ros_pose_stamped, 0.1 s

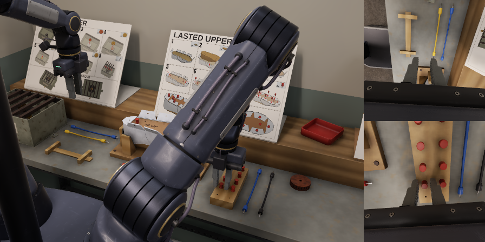R 440 -224 38, 0 0 -100, 1 -100 0, 22. L 485 288 200, 0 0 -100, 100 0 0, 22. Base. Camera -352 -447 689, 80 35 -49, 40 -91 1
right_pose: {position: {x: 0.4396, y: -0.2243, z: 0.0382}, orientation: {x: -1.000, y: -0.005, z: 0.000, w: 0.000}}
right_gripper: {position: 0.0216}
left_pose: {position: {x: 0.4848, y: 0.2884, z: 0.2001}, orientation: {x: 0.706, y: 0.708, z: 0.000, w: 0.000}}
left_gripper: {position: 0.0218}
base: {forward: 0.0000, left: 0.0000, turn_left: 0.000}

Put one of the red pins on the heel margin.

right_pose: {position: {x: 0.4395, y: -0.2240, z: 0.0386}, orientation: {x: -1.000, y: -0.005, z: 0.000, w: 0.000}}
right_gripper: {position: 0.0000}
left_pose: {position: {x: 0.4849, y: 0.2883, z: 0.2001}, orientation: {x: 0.706, y: 0.708, z: 0.000, w: 0.000}}
base: {forward: 0.0000, left: 0.0001, turn_left: 0.000}
